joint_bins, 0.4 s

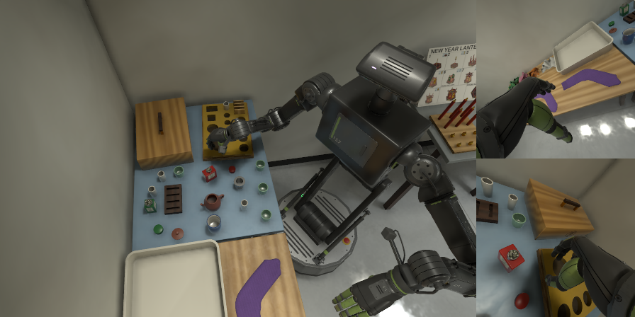R joints 3 26 7 123 -8 -111 60, 375 -418 115, 1 -1 -100, 36 -93 1, 40, tips 15 19 125, 23 75 126, 6 74 125, -10 40 66, -21 39 59. L joints 47 69 -16 117 78 -91 17, 435 338 344, -1 1 -100, -96 29 1, 96, tips 15 12 123, 21 -106 124, 4 -106 125, -13 -107 122, -28 -104 102. Torso joints 461. Base. Camera 773 257 1236, -33 -43 -84, -80 60 0

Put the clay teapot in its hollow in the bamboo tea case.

177 103 76 92 108 127 129 107 128 128 128 128 128 128 128 128 128 128 128 128 128 128 128 128 128 128 128 128 128 128 255 128 128 128 128 128 128 128 128 128 128 128 128 128 128 128 128 128 128 128
